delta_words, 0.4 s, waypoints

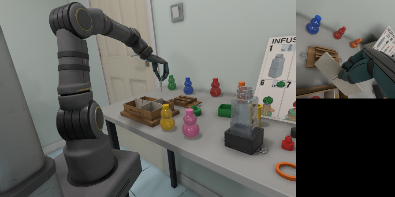R 38 169 830, -1 100 0, 100 1 0, 0, tips 12 34 104, 17 45 105, 2 45 104. Base. Camera 314, -4 29 95, 99 13 0

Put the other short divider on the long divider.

R left 58 down 1 near 15 cw 31t501510497i500495498m501496498
